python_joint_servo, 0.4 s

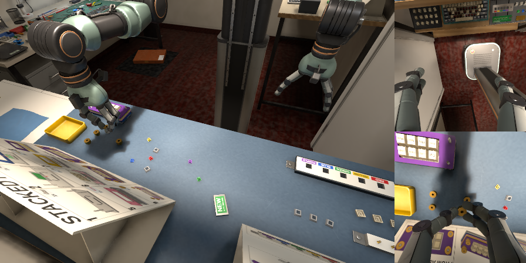R joints 16 1 83 1 -99 -100, 505 -243 78, 0 0 -100, -17 99 1, 6, tips 0 -12 144, 12 12 146, -12 12 146. L joints -46 12 132 9 -85 90, 173 263 62, -1 -1 -100, -13 -99 1, 126, tips 0 75 145, 12 -74 147, -12 -74 147. Torso joints 902. Base. Camera 757 151 471, -61 -27 -75, -37 93 -3
right.servo_j([0.282, 0.017, 1.447, 0.022, -1.733, -1.740])
right.gripper.move(0.006)
right.move_thumb(0.000, -0.012, 0.144)
right.move_index(0.012, 0.012, 0.146)
right.move_middle(-0.012, 0.012, 0.146)
left.servo_j([-0.806, 0.206, 2.302, 0.150, -1.492, 1.576])
left.gripper.move(0.126)
left.move_thumb(0.000, 0.075, 0.145)
left.move_index(0.012, -0.074, 0.147)
left.move_middle(-0.012, -0.074, 0.147)
torso.move(0.902)
base.move(0.000, 0.000, 0.000)

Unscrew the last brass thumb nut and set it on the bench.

right.servo_j([0.386, -0.018, 1.231, -0.017, -1.616, -1.521])
right.gripper.move(0.000)
right.move_thumb(0.000, 0.000, 0.139)
right.move_index(0.012, 0.001, 0.142)
right.move_middle(-0.012, 0.003, 0.142)
left.servo_j([-0.807, 0.205, 2.303, 0.149, -1.491, 1.576])
